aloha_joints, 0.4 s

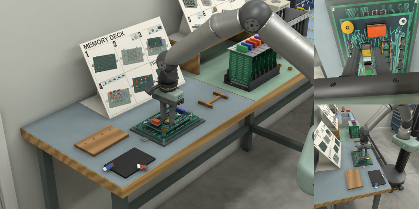R joints -17 45 -19 88 18 49 -80, 621 40 50, 0 0 -100, 94 -33 0, 26. Torso joints 506. Base. Camera -7 1537 1004, 36 -80 -48, -92 -40 -2
[-0.291, 0.786, -0.332, 1.545, 0.315, 0.860, -1.393, 0.24, 0.506, 0.000, 0.000, 0.000]

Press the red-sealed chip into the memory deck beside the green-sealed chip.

[-0.360, 0.731, -0.363, 1.553, 0.300, 0.886, -1.276, 0.24, 0.506, 0.000, 0.000, 0.000]
